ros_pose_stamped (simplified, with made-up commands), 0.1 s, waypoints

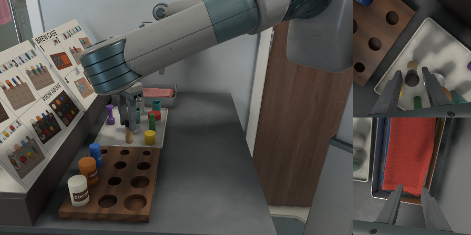R 733 103 143, 0 0 -100, 75 -66 0, 39. L 480 443 79, 0 0 -100, 100 6 0, 43. Base. Camera -319 894 571, 68 -57 -46, -64 -77 1
right_pose: {position: {x: 0.7326, y: 0.1033, z: 0.1431}, orientation: {x: -0.910, y: -0.414, z: 0.000, w: 0.002}}
right_gripper: {position: 0.0385}
left_pose: {position: {x: 0.4802, y: 0.4434, z: 0.0786}, orientation: {x: 0.685, y: 0.728, z: 0.000, w: 0.001}}
left_gripper: {position: 0.0425}
base: {forward: 0.0000, left: 0.0000, turn_left: 0.000}

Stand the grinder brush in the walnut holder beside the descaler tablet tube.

right_pose: {position: {x: 0.7326, y: 0.1033, z: 0.1430}, orientation: {x: -0.910, y: -0.414, z: 0.000, w: 0.002}}
left_pose: {position: {x: 0.4802, y: 0.4441, z: 0.0660}, orientation: {x: 0.683, y: 0.730, z: 0.000, w: -0.002}}
base: {forward: -0.0001, left: 0.0000, turn_left: 0.000}
